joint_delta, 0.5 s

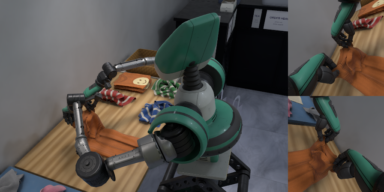R joints 89 46 -79 102 68 -61 27, 573 -93 140, 0 0 -100, 85 52 0, 0, tips 17 50 120, 21 62 126, 4 56 125, -13 52 122, -28 54 109. L joints 76 33 -62 95 61 -70 15, 579 34 140, 0 0 -100, -77 64 0, 0, tips 16 -47 121, 16 -60 126, 3 -54 124, -13 -51 122, -28 -53 110. Torso joints 210. Base. Camera -108 918 978, 31 -78 -55, -94 -35 -3

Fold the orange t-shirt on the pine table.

R513552514625496454570500t502522487i499477491m501492496r500500500l500500500 L492554519634504450571500t503476486i503522491m501508496r500500500l500500500 B500500500
